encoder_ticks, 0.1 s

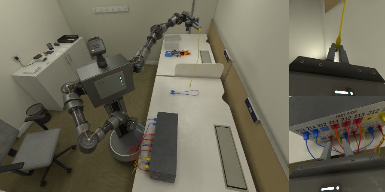R joints 75 7 -109 124 -47 -64 -46, 395 69 187, 48 53 -69, 74 -67 0, 34. L joints 61 129 -63 45 -14 90 78, 117 840 691, 97 -16 -18, 19 96 22, 13. Torso joints 808. Base. Camera 925 -137 1127, -63 31 -71, 52 85 -9
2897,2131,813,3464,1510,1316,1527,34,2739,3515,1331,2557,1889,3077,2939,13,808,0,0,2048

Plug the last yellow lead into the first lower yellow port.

2897,2131,813,3465,1508,1316,1529,34,2693,3505,1381,2505,1884,3103,2971,0,808,0,0,2048
